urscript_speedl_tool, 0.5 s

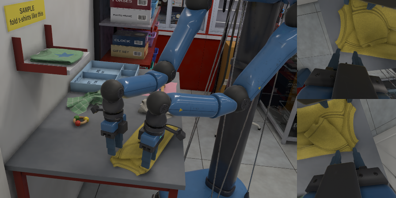R -81 577 777, 6 100 -3, -41 0 -91, 39. L 40 577 719, -7 100 3, 41 0 91, 40. Base. Camera 1443, 3 43 90, 100 -7 0

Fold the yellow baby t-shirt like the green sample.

speedl(in_tool([0.003, 0.038, 0.009, 0.14, 0.00, 0.01]), a=5) # right
rq_move(149) # right
speedl(in_tool([0.006, -0.032, 0.009, -0.14, -0.01, -0.01]), a=5) # left
rq_move(145) # left
set_base([0.000, 0.000, 0.000])
